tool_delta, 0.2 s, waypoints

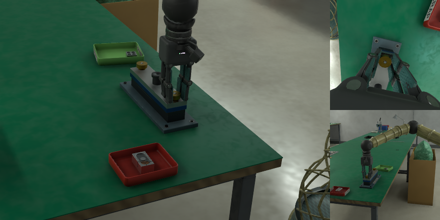R 51 626 1262, -1 100 0, -92 -1 -38, 29. Base. Camera 716, 2 47 88, 100 -4 0

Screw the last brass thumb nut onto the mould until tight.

R499499499501500502518 B500500500
